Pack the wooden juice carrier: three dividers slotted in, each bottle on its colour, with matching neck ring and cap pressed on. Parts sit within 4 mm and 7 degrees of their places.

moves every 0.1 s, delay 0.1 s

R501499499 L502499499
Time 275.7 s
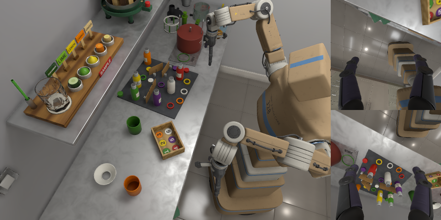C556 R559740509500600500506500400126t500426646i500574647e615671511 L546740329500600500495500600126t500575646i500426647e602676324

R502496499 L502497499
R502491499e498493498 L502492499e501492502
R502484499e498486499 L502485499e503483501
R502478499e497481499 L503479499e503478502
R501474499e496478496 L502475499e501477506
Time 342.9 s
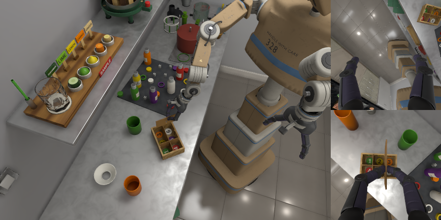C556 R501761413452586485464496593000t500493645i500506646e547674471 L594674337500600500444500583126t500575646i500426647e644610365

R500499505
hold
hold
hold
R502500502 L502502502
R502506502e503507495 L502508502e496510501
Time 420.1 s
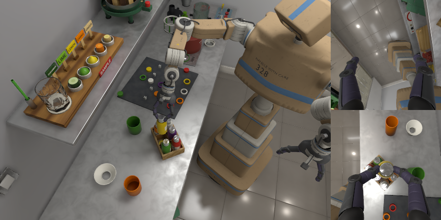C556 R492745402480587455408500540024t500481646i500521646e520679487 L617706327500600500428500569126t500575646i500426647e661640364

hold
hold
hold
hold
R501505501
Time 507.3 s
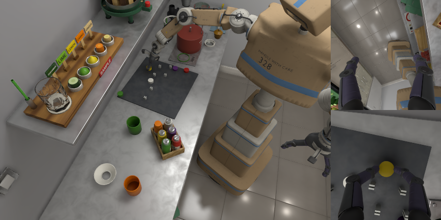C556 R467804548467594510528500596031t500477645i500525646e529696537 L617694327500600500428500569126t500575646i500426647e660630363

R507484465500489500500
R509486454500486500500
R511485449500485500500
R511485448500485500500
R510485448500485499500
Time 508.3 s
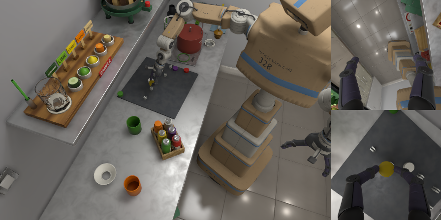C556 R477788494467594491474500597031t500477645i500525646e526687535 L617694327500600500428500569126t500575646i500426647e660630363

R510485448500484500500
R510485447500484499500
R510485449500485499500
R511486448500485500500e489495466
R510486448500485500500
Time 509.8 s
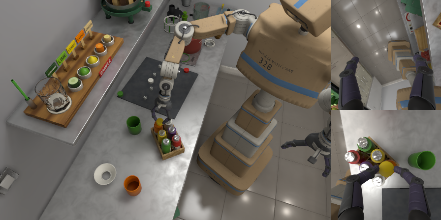C556 R490768409485594469410500543031t500477645i500525646e522682479 L617694327500600500428500569126t500575646i500426647e660629364

R504499489e507499483
R502503498e504500491
R501502501499500500500
hold
hold
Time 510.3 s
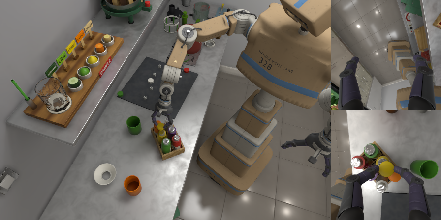C556 R491768406486594468408500540031t500477645i500525646e523681475 L617694327500600500428500569126t500575646i500426647e660629363

hold
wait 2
R502499503
hold
hold
R502498501
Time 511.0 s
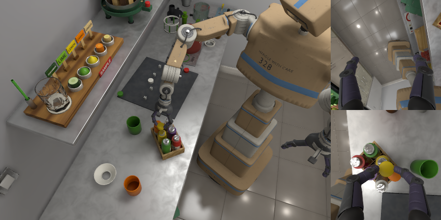C556 R491769407486594468409500540031t500477645i500525646e523681476 L617694327500600500428500569126t500575646i500426647e660629363

hold
R502498500
R504500496
R505502492
R505507491
R505511493
R503511497
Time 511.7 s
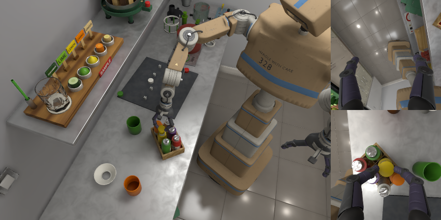C556 R492771403486594469409500540031t500477645i500525646e524683472 L617694327500600500428500569126t500575646i500426647e660629363

R502509500e504504491
R501507501e503504491
R502507501
R502508501
R502509502
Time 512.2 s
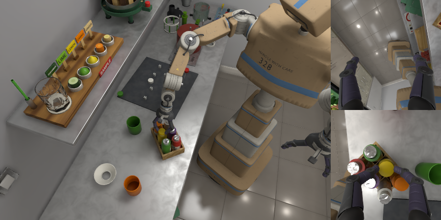C556 R492778402486594468409500540031t500477645i500525646e526686469 L617694327500600500428500569126t500575646i500426647e660630364

R502509502
R502510503
R502510503
R502508503
R502503503
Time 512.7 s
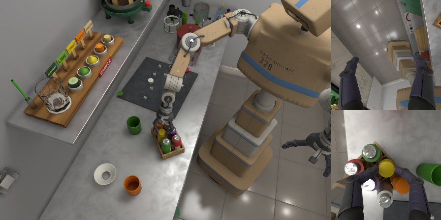C556 R492779402485593468409500540031t500478645i500525646e526688469 L618694327500600500428500569126t500575646i500426647e660630364

R502498503
R502494502
R502492502
hold
R502494502
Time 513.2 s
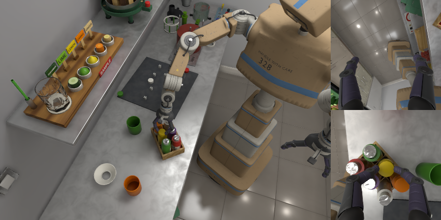C556 R492777403486594468409500540031t500477645i500525646e525686470 L617694326500600500428500569126t500575646i500426647e660630364

R502496501
hold
hold
hold
hold
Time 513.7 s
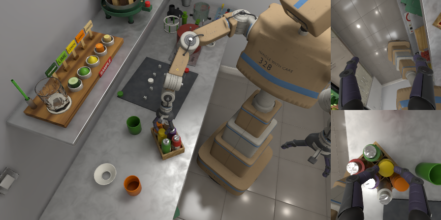C556 R492777403486594468409500540031t500477645i500525646e525686470 L617694327500600500428500569126t500575646i500426647e660629364

hold
hold
hold
hold
hold
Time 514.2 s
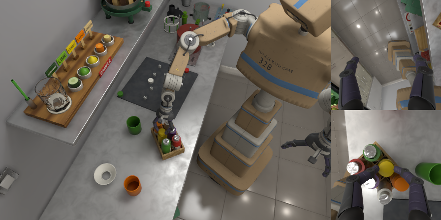C556 R492777403486594468409500540031t500477645i500525646e525686470 L617694327500600500428500569126t500575646i500426647e660629364

R502501501
R502504502500500501500
R502507502
R502510503
R502513504
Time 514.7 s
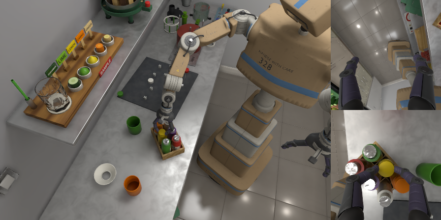C556 R493779402485594468408499540031t500477645i500525646e526687469 L617694327500600500428500569126t500575646i500426647e660629364

R502515504
R501515504
R501513505
R501506504
R501500504
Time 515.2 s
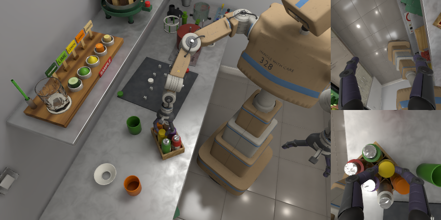C556 R493779402485593467408499540031t500477645i500525646e526688469 L618695327500600500428500569126t500575646i500426647e659630364

R501495503
R501491503
R502492502500500500500
R503494502
hold
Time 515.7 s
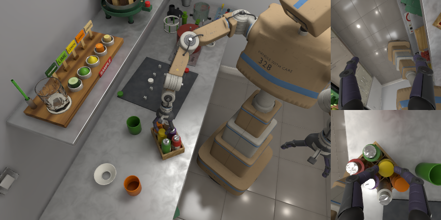C556 R492777403486594468408499540031t500477645i500525646e525686470 L617694327500600500428500569126t500575646i500426647e660630364

hold
hold
hold
hold
hold
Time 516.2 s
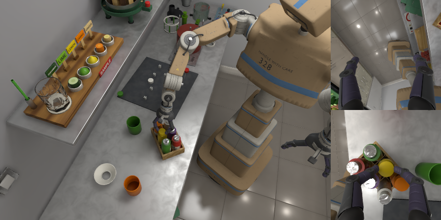C556 R493777403486594468408499540031t500477645i500525646e525686470 L617694327500600500428500569126t500575646i500426647e660629364

hold
hold
hold
hold
R501498501
